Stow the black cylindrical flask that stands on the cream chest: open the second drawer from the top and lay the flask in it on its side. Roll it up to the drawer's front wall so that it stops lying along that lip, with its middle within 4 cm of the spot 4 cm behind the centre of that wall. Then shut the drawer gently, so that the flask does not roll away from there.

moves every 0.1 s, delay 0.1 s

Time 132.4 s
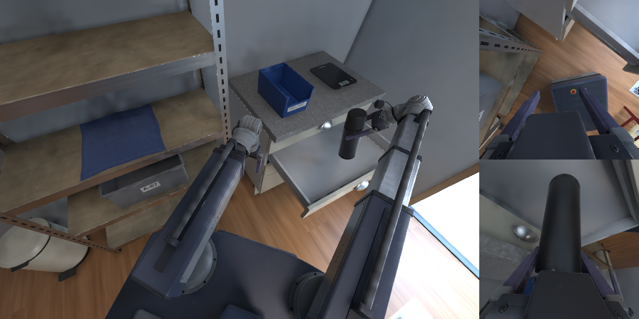C556 R623664398446582520467501406073e641612366 L509675359500600499591500458080e499612336

R507515489495486485500
R508514487496486484500
R507512487497486484500
R507510487498486484500
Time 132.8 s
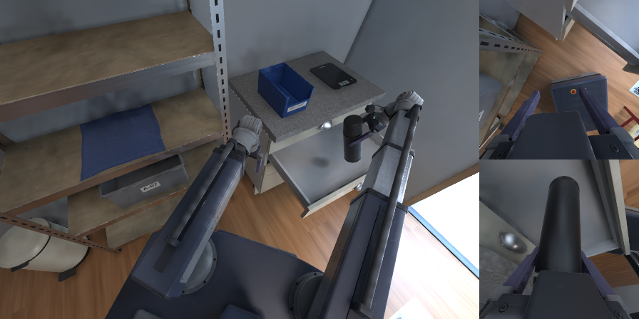C556 R625670394461592506486500401073e636612369 L509675359500600499591500458080e499612336

R506508490499487484500
R506507493500487483500
R505505494501487483500
R505503496501486483500
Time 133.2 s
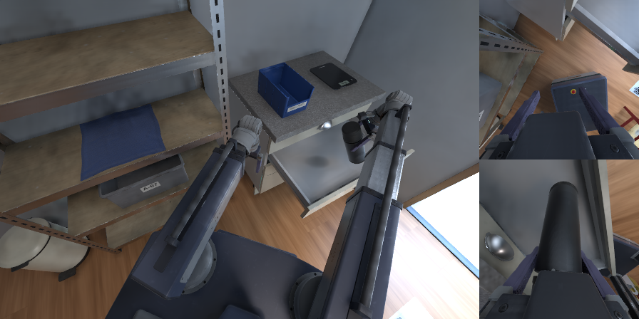C556 R628674390480598500504501400073e627612369 L509675359500600499591500458080e499612336

R505501497502486483500
R503499499503486484500
R501497500503486485500
R501496501504486485500
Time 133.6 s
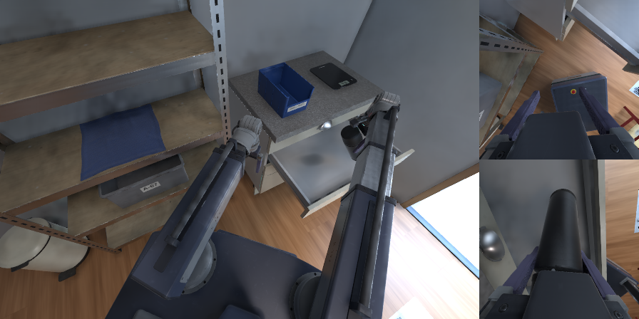C556 R629675390501600502523502403073e617612367 L509675359500600499591500458080e499612336

R500494502504486485500
R499493503504486486500
R498492503503488488500
R498493503503491491500
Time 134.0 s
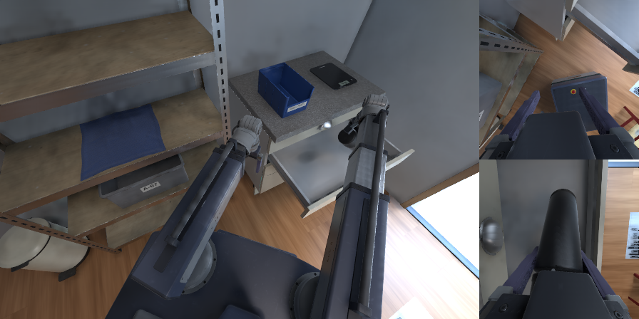C556 R629674391518598508541500409073e607612363 L509675359500600499591500458080e499612336

R499493502502494493500
R499495501
R499496501501499498500
hold
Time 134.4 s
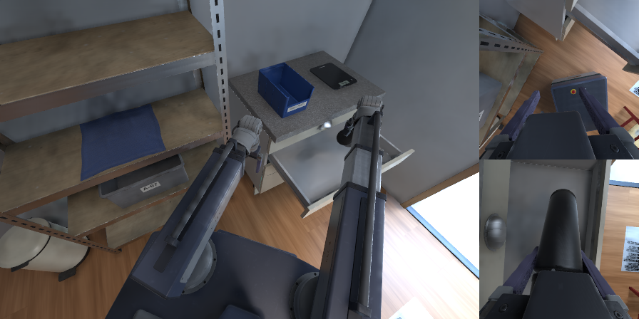C556 R629673392523597511546499411073e604612362 L509675359500600499591500458080e499612336

hold
hold
R499499499 L500501500
R499503499501500498500e498507499 L500506500e500507500
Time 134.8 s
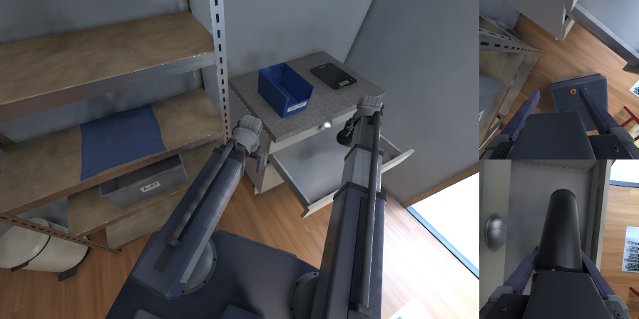C556 R629673392522597511546500411073e604612362 L509675359500600499591500458080e499612336

R500510499e498514499 L500513500e500514500
R500517500e499520499 L499520499e499520500
R500523500e501523501 L499525499e499523499
R499528500e502525502 L499530499e499525500
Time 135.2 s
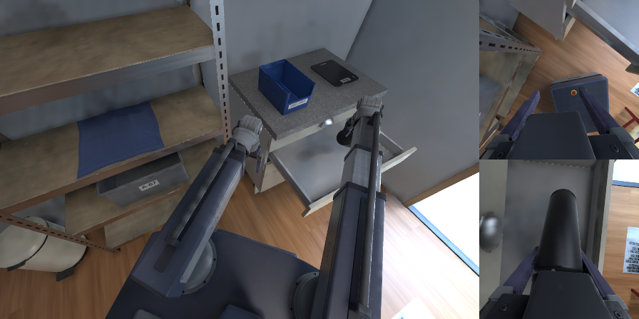C556 R629673392523597512546500411073e604612362 L509675359500600499591500458080e499612336

R500528499e502525501 L500530500e500525500
R500528499e501525501 L500531500e500525500
R500528499e501524501 L500531500e500524500
R499527500e500525501 L499530499e500525500
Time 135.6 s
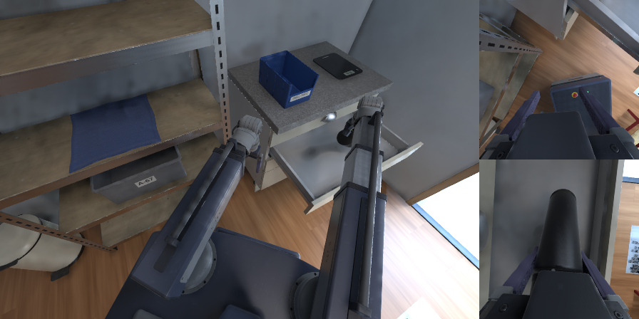C556 R629673392522597511546500411073e604612362 L509675359500600499591500458080e499612336

R499527500e500525501 L499530499e500525500
R499528500e500525501 L500531500e500525500
R500527500e500525500 L500530500e500525500
R500527500e500525501 L500530500e500525500
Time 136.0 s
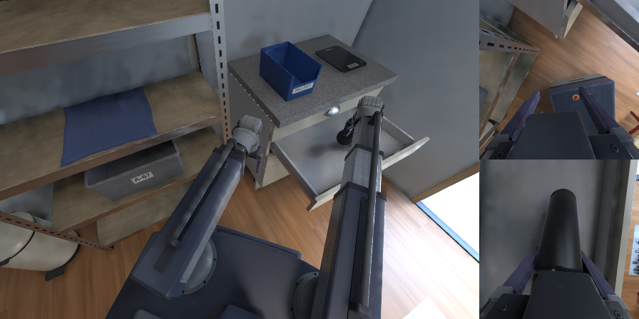C556 R629673392523597512546500411073e604612362 L509675359500600500591500458080e499612337

R499529499e502525501 L500531499e499525499
R500531500500500500500e504525502 L500531500e500525500
R500530500e504525503 L500531500e500525500
R500528500e502525502 L500529500e499525500
